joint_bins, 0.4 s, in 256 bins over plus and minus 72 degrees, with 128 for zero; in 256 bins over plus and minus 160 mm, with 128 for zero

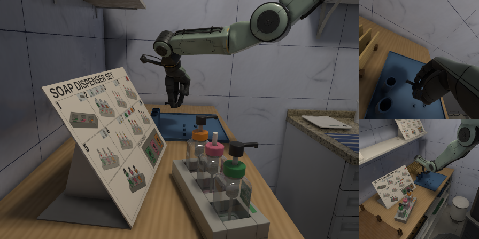R joints 5 37 49 -37 -85 91, 702 -176 111, 0 0 -100, -4 -100 0, 18, tips 20 37 148, 31 75 150, 8 74 150, -13 50 70. Torso joints 793. Base. Camera 295 766 341, 36 -89 -28, -92 -39 4

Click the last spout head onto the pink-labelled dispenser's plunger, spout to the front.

128 128 126 128 130 129 8 128 128 128 128 128 128 128 128 128 128 128 128 156 128 128 128
